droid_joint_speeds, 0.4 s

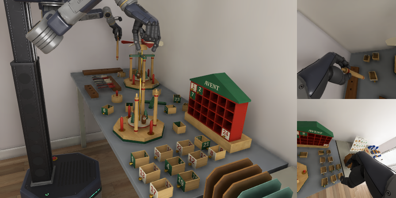R joints 89 83 -49 76 65 -91 6, 404 -622 444, 0 0 -100, 86 -50 0, 22, tips 15 21 124, 15 73 126, 7 43 74, -10 40 66, -21 39 59. L joints 87 84 -81 89 53 -74 49, 459 566 317, -1 5 -100, -69 -73 -3, 9, tips 15 -35 124, 24 -59 125, 6 -59 125, -10 -43 56, -22 -42 51. Torso joints 651. Base. Camera 209 -1388 568, 24 90 -37, 97 -25 4

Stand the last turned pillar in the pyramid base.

[0.00, -0.01, -0.01, 0.01, -0.01, 0.01, 0.00, 0.77, 0.000, 0.000, 0.000, 0.000, 0.000, 0.000, 0.000, 0.000, 0.000, 0.000, 0.000, 0.000, 0.000, 0.000, 0.000, 0.05, 0.04, 0.03, 0.71, 0.05, -0.24, 0.20, 1.00, 0.000, 0.000, 0.000, 0.000, 0.000, 0.000, 0.000, 0.000, 0.000, 0.000, 0.000, 0.000, 0.000, 0.000, 0.000, 0.005, 0.000, 0.000, 0.000]
